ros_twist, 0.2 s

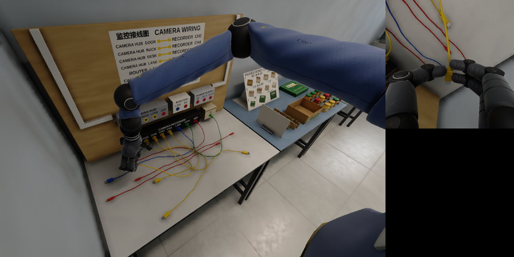R 794 31 148, 8 10 -99, -59 81 3, 6, tips 0 -17 159, 15 8 160, -15 15 160. Base. Camera 288 185 822, 51 -53 -68, -68 -73 6

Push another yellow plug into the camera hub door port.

twist: {linear: {x: 0.127, y: -0.071, z: 0.103}, angular: {x: 0.03, y: 0.03, z: -1.04}}
gripper: {position: 0.000}
thumb: {thumb_x: 0.000, thumb_y: 0.000, thumb_z: 0.000}
index: {index_x: 0.000, index_y: 0.000, index_z: 0.000}
middle: {middle_x: 0.000, middle_y: 0.000, middle_z: 0.000}
cmd_vel: {linear: {x: 0.000, y: 0.000}, angular: {z: 0.00}}
